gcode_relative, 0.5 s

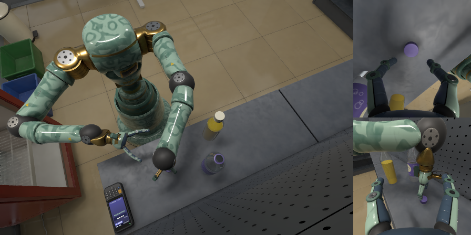R 465 -27 182, 56 83 -7, 83 -56 0, 83, tips 0 -50 96, 0 50 97. L 541 19 59, 0 1 -100, -89 -46 0, 45, tips 0 28 97, 0 -28 96. Camera 635 19 750, -35 15 -92, 40 92 0

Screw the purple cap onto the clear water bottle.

T2 G91 G1 X1.0 Y-0.2 Z-38.2 A-0.3 B0.1 C0.0 S45.0
